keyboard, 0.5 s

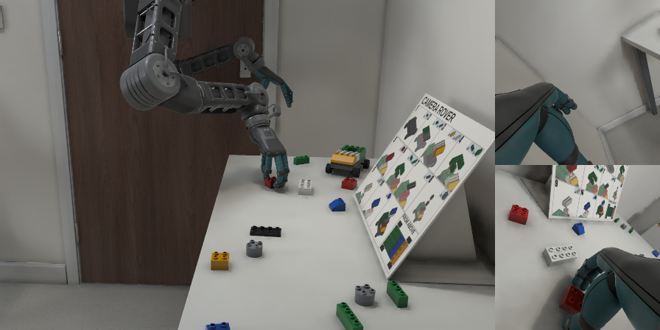R 73 429 1301, -1 100 0, 46 0 -89, 48, tips 15 15 124, 24 78 125, 6 79 125, -10 41 66. L 96 329 1856, 1 100 0, -100 1 -6, 96, tips 15 12 123, 21 -106 124, 4 -106 125, -13 -107 122. Base. Camera 449, 0 29 96, 100 -1 0

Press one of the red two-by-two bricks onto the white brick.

R> x14 thumb 0 8 0 index 0 -7 0 middle 0 -7 0
